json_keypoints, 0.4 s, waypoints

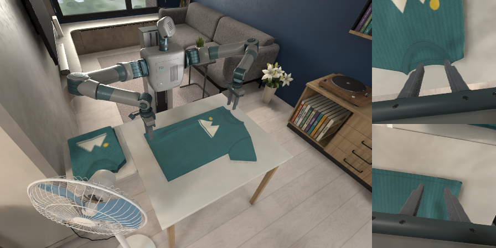R 503 -306 95, -1 0 -100, -100 0 1, 50. L 500 327 97, 0 0 -100, -100 0 0, 50. Base. Camera 1298 -513 968, -62 36 -70, 47 88 3
{"right": {"points": [504.1, -305.6, 215.2, 537.7, -305.6, 94.8, 467.8, -305.9, 95.6]}, "left": {"points": [500.4, 327.1, 216.7, 465.1, 326.7, 96.8, 535.3, 326.7, 96.7]}, "base": [0.0, 0.0, 0.000]}

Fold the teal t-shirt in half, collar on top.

{"right": {"points": [667.1, -301.4, 200.6, 701.6, -301.5, 80.5, 631.7, -301.9, 80.7]}, "left": {"points": [663.7, 327.8, 201.4, 629.3, 327.7, 81.1, 699.5, 327.7, 81.6]}, "base": [-0.1, 0.1, 0.000]}
